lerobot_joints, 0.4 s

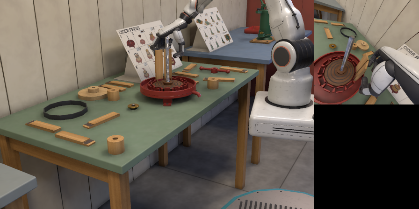R joints 38 21 98 31 60 -95, 608 -246 911, 0 13 -99, 96 27 4, 28, tips 23 32 155, 23 101 156, 9 62 105, -14 58 93, -30 56 84. Torso joints 420. Base. Camera 92 1375 1302, 32 -89 -34, -95 -32 -3
{"j1.pos": 38.4, "j2.pos": 21.1, "j3.pos": 97.9, "j4.pos": 30.7, "j5.pos": 60.3, "j6.pos": -95.3, "grip.pos": 21, "thumb_x.pos": 23.4, "thumb_y.pos": 31.8, "thumb_z.pos": 154.6, "index_x.pos": 23.4, "index_y.pos": 100.6, "index_z.pos": 156.5, "middle_x.pos": 9.2, "middle_y.pos": 61.7, "middle_z.pos": 105.4, "ring_x.pos": -13.9, "ring_y.pos": 58.1, "ring_z.pos": 92.5, "little_x.pos": -30.3, "little_y.pos": 55.9, "little_z.pos": 84.1, "t1.pos": 420.5, "forward.pos": 0.0, "left.pos": 0.0, "turn_left.pos": 0.0}

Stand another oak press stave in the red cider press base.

{"j1.pos": 39.4, "j2.pos": 22.6, "j3.pos": 93.6, "j4.pos": 28.0, "j5.pos": 63.4, "j6.pos": -94.4, "grip.pos": 21, "thumb_x.pos": 23.6, "thumb_y.pos": 31.8, "thumb_z.pos": 154.5, "index_x.pos": 23.4, "index_y.pos": 100.7, "index_z.pos": 156.4, "middle_x.pos": 9.2, "middle_y.pos": 61.7, "middle_z.pos": 105.5, "ring_x.pos": -13.9, "ring_y.pos": 57.0, "ring_z.pos": 93.6, "little_x.pos": -29.9, "little_y.pos": 55.9, "little_z.pos": 84.4, "t1.pos": 420.5, "forward.pos": 0.3, "left.pos": 0.0, "turn_left.pos": 0.0}
